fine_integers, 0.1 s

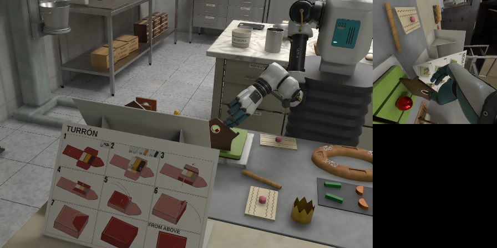R 539 -312 151, 11 -69 -72, 99 12 4, 22, tips 15 28 125, 24 66 125, 6 65 125, -10 40 66, -22 40 59. Base. Camera 1674 -39 730, -83 -31 -46, -38 92 5
53851,-31234,15086,16513,18320,-6247,2222,1495,2815,12460,2396,6557,12515,611,6517,12515,-984,4019,6590,-2163,3951,5866,0,0,0

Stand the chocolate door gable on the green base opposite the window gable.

53797,-30941,15816,16522,18330,-6272,2207,1509,2824,12461,2397,6551,12517,616,6584,12511,-987,4046,6555,-2152,3957,5887,-5,6,0
